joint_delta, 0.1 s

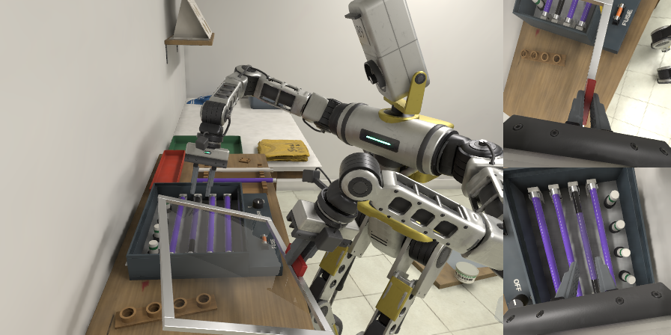R joints -60 126 60 101 -80 63 -15, 511 -248 107, 31 14 -94, 82 -53 19, 29. L joints 80 39 -61 91 -93 89 -66, 523 132 138, 21 -37 -91, -87 36 -34, 12. Torso joints 357. Base. Camera 925 504 569, -56 -72 -42, -80 60 3

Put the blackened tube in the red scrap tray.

R497549422479503413507505 L497508505513496489501488 B500500500
